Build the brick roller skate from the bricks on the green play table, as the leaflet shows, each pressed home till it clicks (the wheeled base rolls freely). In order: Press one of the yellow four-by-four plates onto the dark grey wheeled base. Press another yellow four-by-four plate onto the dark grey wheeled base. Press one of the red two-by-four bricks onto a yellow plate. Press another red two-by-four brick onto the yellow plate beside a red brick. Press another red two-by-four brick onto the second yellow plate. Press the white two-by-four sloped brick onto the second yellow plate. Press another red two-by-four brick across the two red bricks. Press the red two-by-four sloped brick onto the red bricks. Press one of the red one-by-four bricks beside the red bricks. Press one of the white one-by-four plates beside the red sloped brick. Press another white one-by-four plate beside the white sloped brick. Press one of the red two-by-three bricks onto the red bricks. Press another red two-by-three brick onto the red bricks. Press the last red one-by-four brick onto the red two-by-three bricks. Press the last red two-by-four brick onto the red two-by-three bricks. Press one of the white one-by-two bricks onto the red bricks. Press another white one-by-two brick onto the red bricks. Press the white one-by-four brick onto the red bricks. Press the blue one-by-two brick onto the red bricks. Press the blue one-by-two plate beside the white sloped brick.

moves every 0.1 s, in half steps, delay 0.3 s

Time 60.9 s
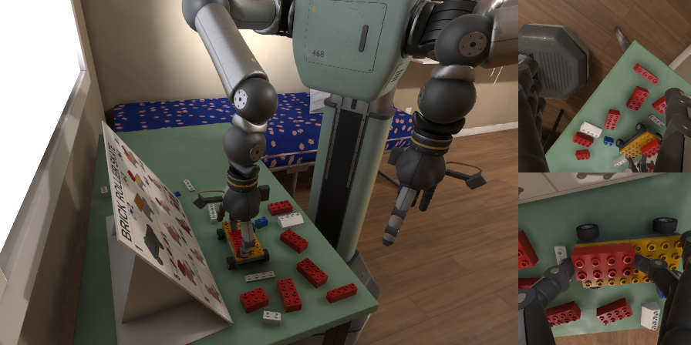C531 R494619375498600504464496593057t500461645i523582644m500536646r477577645e471510433 L572591365499600500438500421126t500576645i523426647m500426647r477426647e641497358

R499526506
R499530508
R499526506t500527494i500499500m500460487
hold
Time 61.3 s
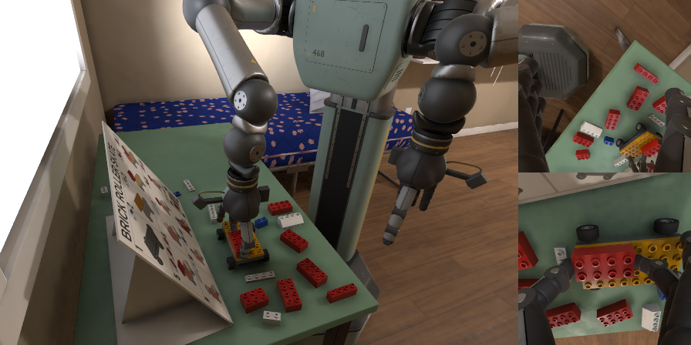C531 R494620375497600503464496593057t500461644i523582644m500536646r477577645e471510433 L572591365499600500438500421126t500576645i523426647m500426647r477426647e641497358

hold
Rt500526494i500498501m500460488
Rt500520496m500469492
R499516508t500507499i500499500m500489499
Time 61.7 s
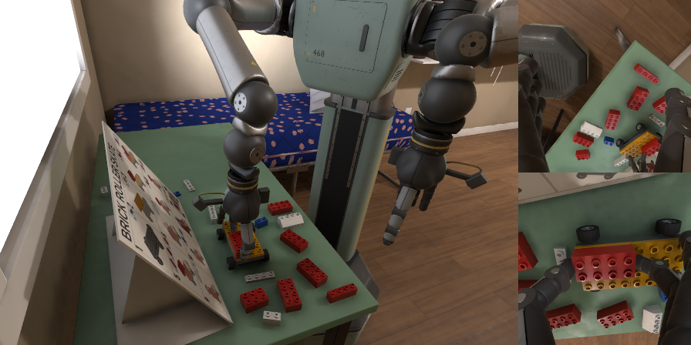C531 R494620374498600503464496593057t500462644i523580644m500536645r477577645e471511432 L572591365499600500438500421126t500576645i523426647m500426647r477426647e641497358

R499508506500500500500t500499500i500501499m500500501
R500502504
R502498502t500499500m500500501
Rt500499500i500501500
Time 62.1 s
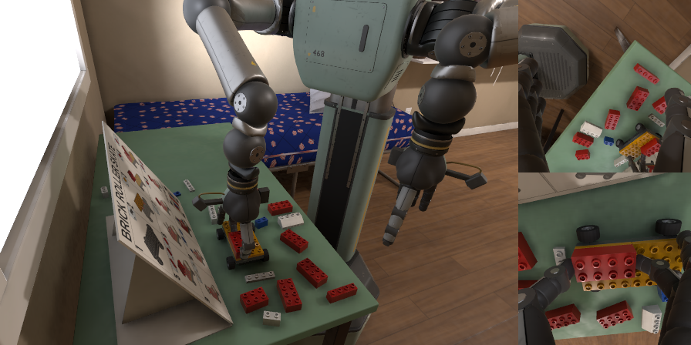C531 R494620375498600503464496593058t500461644i523579645m500537645r477577645e471511432 L572591365499600500438500421126t500576645i523426647m500426647r477426647e641497358

R502496504t500497500i500504498m500502500r500505498
R507482507498498500500t500493501i500509495m500506500r500511495
R515468510498496500500t500490501i500513492m500509500r500513493
R538470522500486500500t500494500i500513492m500506500r500516490
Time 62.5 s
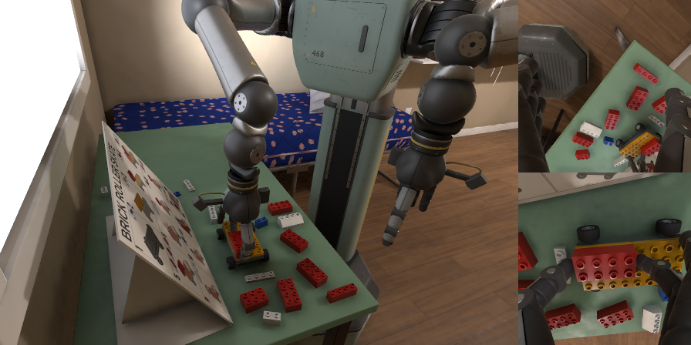C531 R494620375497600503464496593062t500459644i523581644m500539646r477577645e471511433 L572591365499600500438500421126t500576645i523426647m500426647r477426647e641497358

R564480532502476500500i500511492r500514490
R581494540502472500500i500509493r500511492e525488487
R587500541502470500500e531490485
R587502543502470500500i500504497r500504497e536496482
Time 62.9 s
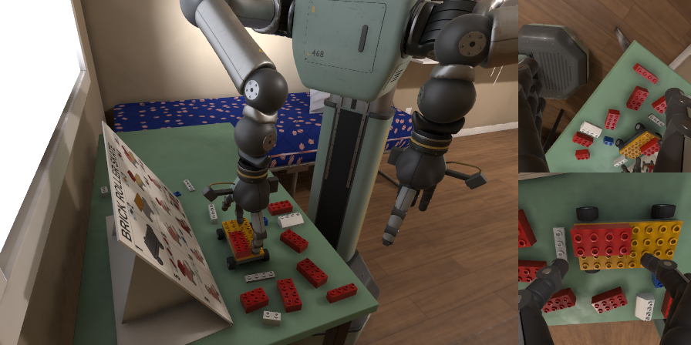C531 R500615378497600503457496590077t500451645i523594636m500546646r477593636e471507433 L572591365500600500438500421126t500576645i523426647m500426647r477426647e641497358

R581506540502472500500i500502498e536502482
R566512533500476498500i500501499
R545518524500484498500
R524514514500492500500
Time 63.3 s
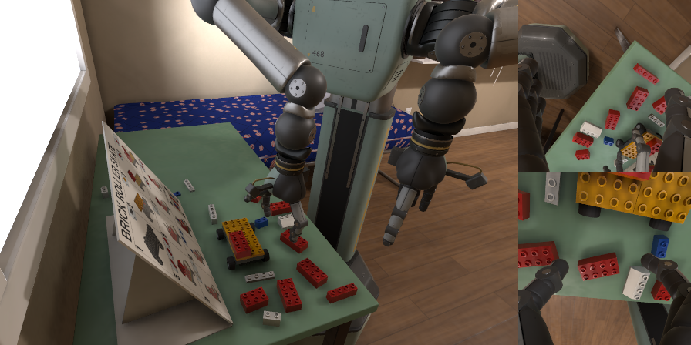C531 R519615386496600504438495579077t500452644i523602630m500547646r477602629e477505430 L572591365499600500438500421126t500576645i523426647m500426647r477426647e641497358

hold
hold
hold
R498520500502498500500
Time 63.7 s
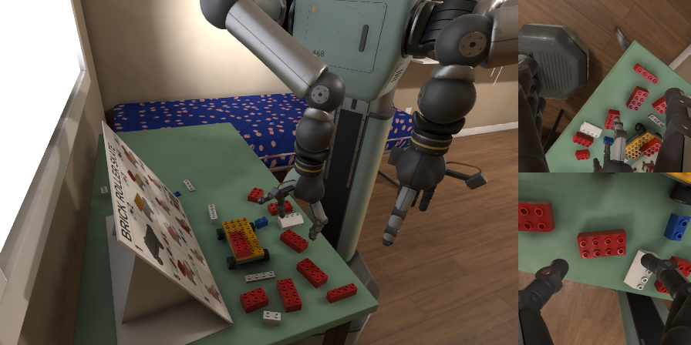C531 R528618390496600503431495572077t500451644i523602629m500547646r477603629e482506428 L572591365500600500438500421126t500576645i523426647m500426647r477426647e641497358

R496544498
R498550498
R498542500
R500522504
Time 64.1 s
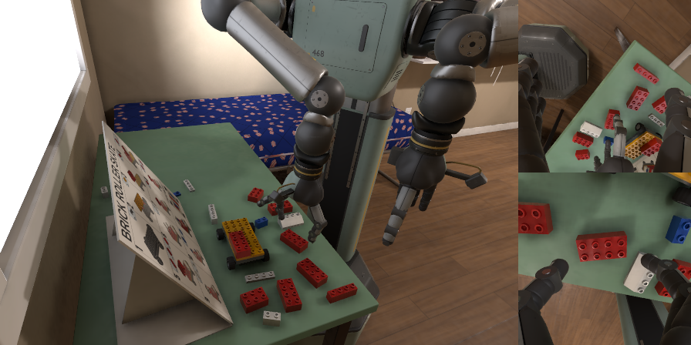C531 R527622390496600504430494571077t500451644i523602629m500547646r477603629e482507427 L572591365500600500438500421126t500576645i523426647m500426647r477426647e641497358

R498506504
hold
hold
Rt500502500m500498500
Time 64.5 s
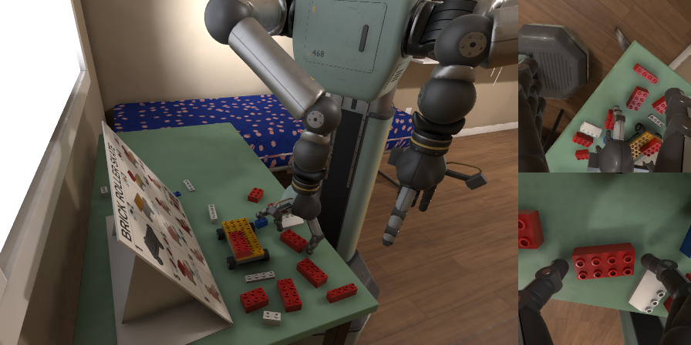C531 R527629390496600504430494571077t500451644i523602629m500547646r477603629e484514427 L572591365500600500438500421126t500576645i523426647m500426647r477426647e641497358

Rt500505500m500494500
R500498502t500508500m500491500
Rt500511500m500489500
Rt500505500m500495500
Rt500505500m500495500
Rt500511499i500498502m500481497r500497502
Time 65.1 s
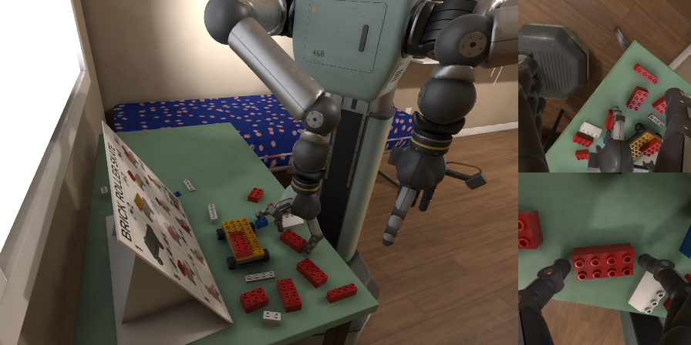C531 R527629390496600504430494571069t500455644i523602629m500542646r477603629e484514427 L572591365499600500438500421126t500576645i523426647m500426647r477426647e641497358

Rt500525495i500495505m500463489r500495505
R500496502t500535489i500494505m500450478r500494505
R500480502500502500500i500494505m500452479r500494505
R496462500500506500500t500534490i500494505m500453480r500494505
R485444495500514500500t500531491i500493505m500455482r500493505
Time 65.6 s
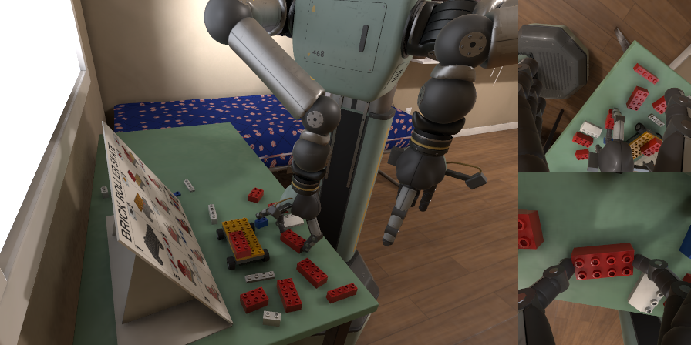C531 R527629390496600504430494571058t500460645i523601631m500536646r477600631e484514427 L572591365499600500438500421126t500576645i523426647m500426647r477426647e641497358

R471434489500524500500t500529492i500493505m500457484r500493505
R450442479500530500500t500528493m500459485
R431458471500532500500t500527493i500495503m500460486r500495503
R422470466500532500500t500526494m500461487
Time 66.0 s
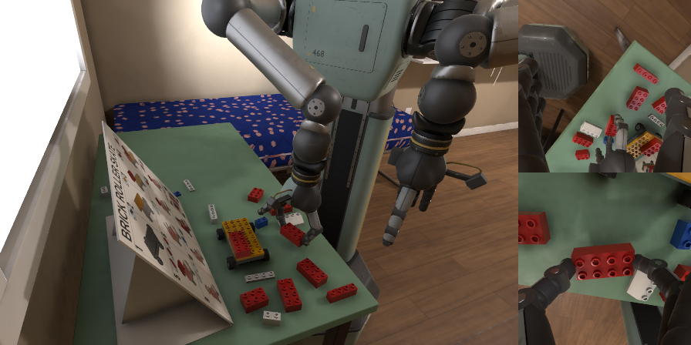C531 R526622389496600504434494575057t500461644i523593637m500536646r477593637e482509428 L572591365499600500438500421126t500576645i523426647m500426647r477426647e641497358

R428482469500528498500i500497502r500497502
R443494476500522500500i500497502m500462487r500497502
R462504484500516500500
R481504494500508500500i500499500r500499500
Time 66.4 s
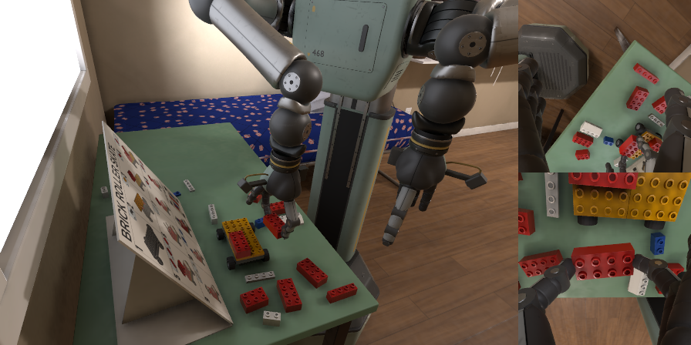C531 R512612383497600505453494588057t500461644i523587641m500536646r477586641e475504431 L572591365500600500438500421126t500576645i523426647m500426647r477426647e641497358

hold
hold
Ri500497501r500497501
R500500502
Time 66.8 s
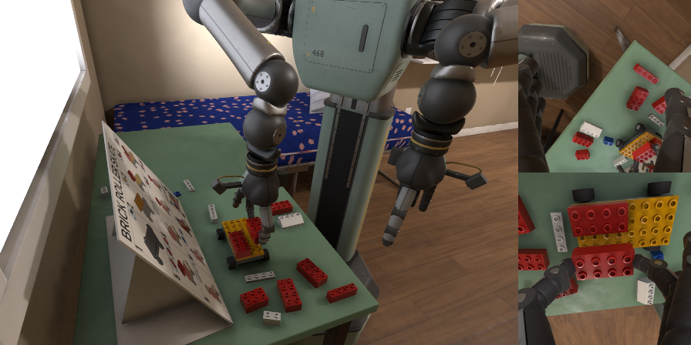C531 R503612378499600506464494593057t500461644i523584643m500536646r477584643e472505433 L572591365499600500438500421126t500576645i523426647m500426647r477426647e641497358

R496506500498500502500i500496502r500496502
R494514499i500496502r500496502
R496518498
R496516500
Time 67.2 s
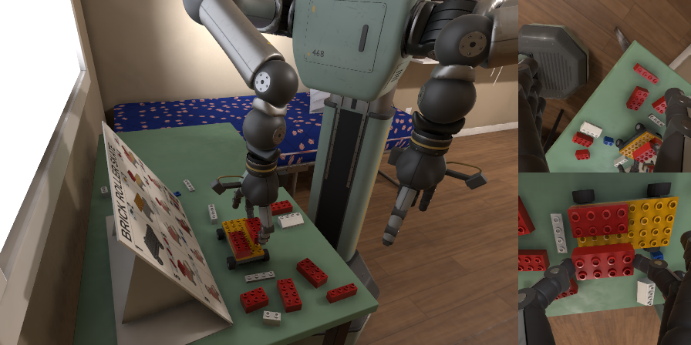C531 R503612378498600505464494593057t500461644i523581643m500536646r477581644e472505433 L572591365499600500438500421126t500576645i523426647m500426647r477426647e641497358

R496516502
R498514502
R498508502
hold
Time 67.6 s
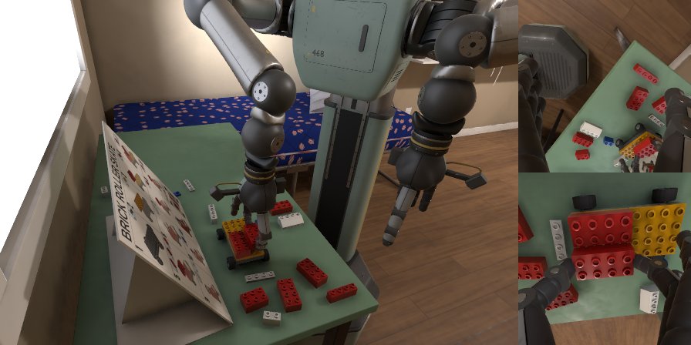C531 R502616378498600505464495593057t500461644i523578645m500536646r477578645e473508432 L572591365499600500438500421126t500576645i523426647m500426647r477426647e641497358

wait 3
R500500504t500527493m500461486
R500502504
R498504504
R498504502t500528493m500460485
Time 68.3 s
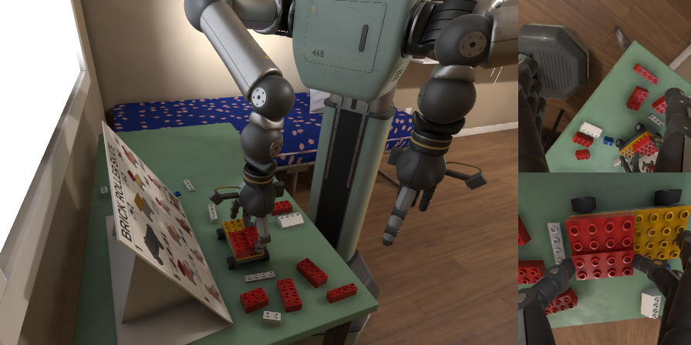C531 R502618378498600505464495593057t500461645i523578645m500536646r477578645e473509432 L572591365499600500438500421126t500576645i523426647m500426647r477426647e641497358

hold
hold
R500506504
R500512504
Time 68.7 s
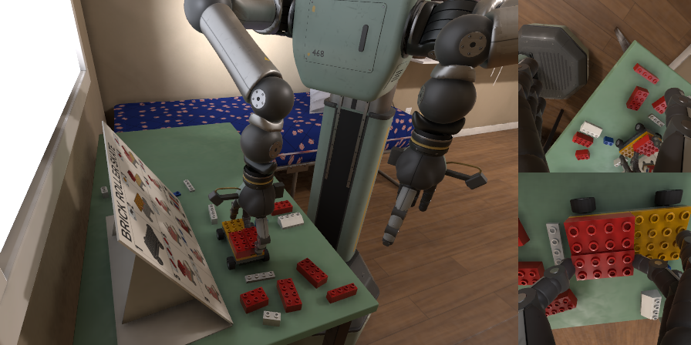C531 R502619378498600505464495593057t500461645i523578645m500536646r477578645e473510432 L572591365499600500438500421126t500576645i523426647m500426647r477426647e641497358

R499518506
R499522506
R499526506
R499530506t500529492m500459485
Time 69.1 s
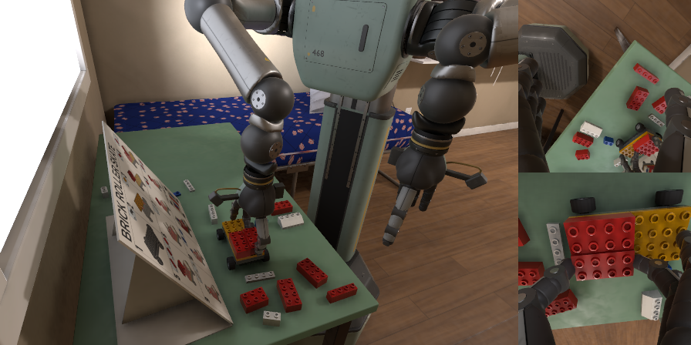C531 R502619377497600504464495593057t500461645i523578645m500535646r477578645e473510432 L572591365499600500438500421126t500576645i523426647m500426647r477426647e641497358

Rt500529492m500457485
Rm500457485
hold
R499524508
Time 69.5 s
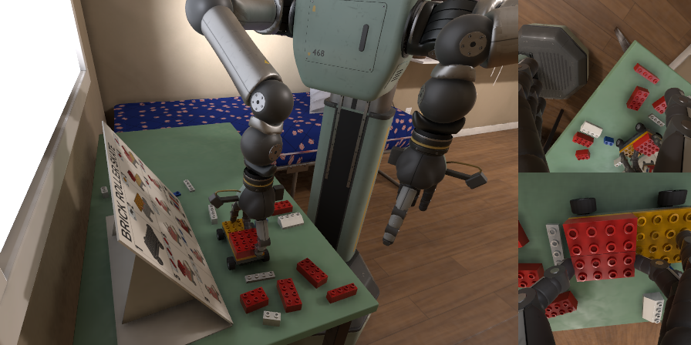C531 R502620377498600504464496593057t500462644i523578645m500536645r477578645e473511432 L572591365499600500438500421126t500576645i523426647m500426647r477426647e641497358

Rt500524495m500462489
R499518506t500510499m500483498
R498510504t500499500m500500501
R500504504500500500500
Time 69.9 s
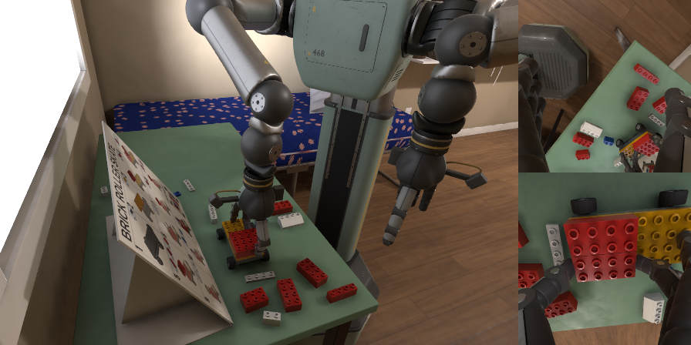C531 R502620377498600504464496593056t500462644i523578645m500537645r477578645e473511432 L572591365499600500438500421126t500576645i523426647m500426647r477426647e641497358

R500498502t500499500m500499500
R500496502498500500500t500499500m500499500
R500494504t500498500m500501500
R500480504500504500500t500494500i500506497m500505500r500506497
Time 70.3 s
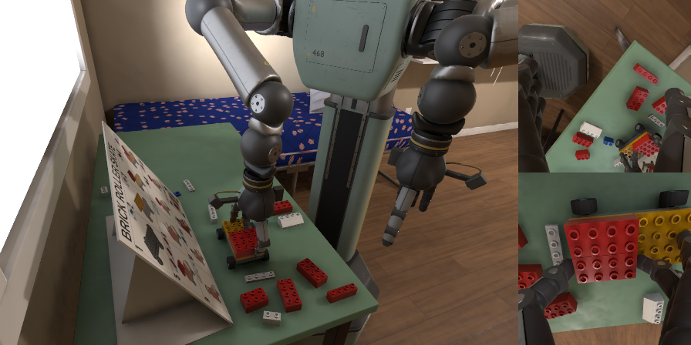C531 R502620377498600504464495593060t500461644i523578645m500539646r477578645e473511432 L572591365500600500438500421126t500576645i523426647m500426647r477426647e641497358

R500462504500508500500t500491500i500514492m500509500r500514492
R503452510500518500500t500492501i500517490m500507501r500514492
R506452517500530500500t500496501i500513491r500513491e489474509
R511460527500536500500i500511492r500512491
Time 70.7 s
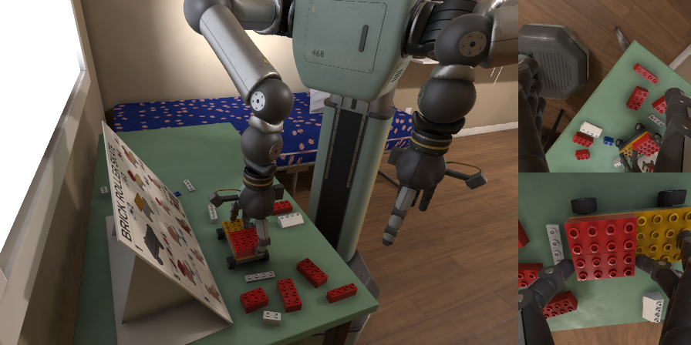C531 R502619377497600504465495594064t500458644i523579645m500540646r477579645e472510432 L572591365499600500438500421126t500576645i523426647m500426647r477426647e641497358

R514470537500536500500i500508494m500499500r500510493
R517482545500536500500i500506495m500499500
R517492549498536500500r500503497e476498517
R519498550500536498500e483488514
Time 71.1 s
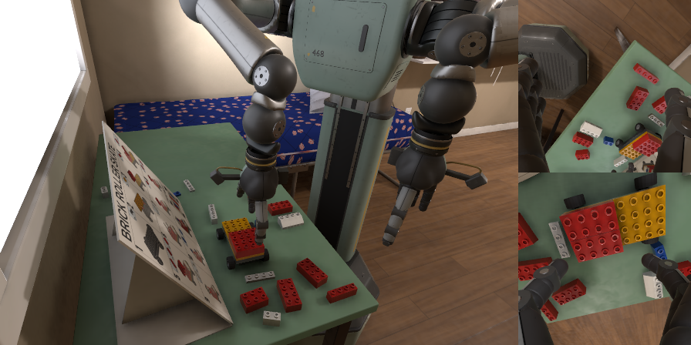C531 R503609381498600504484496599079t500451645i523597634m500547647r477596635e469504434 L572591365499600500438500421126t500576645i523426647m500426647r477426647e641497358

R519500550500536498500i500503498r500501499e487490511
R517500550500536500500e483506512
R519498548500536500500i500502498
R519498548500536500500e483504512
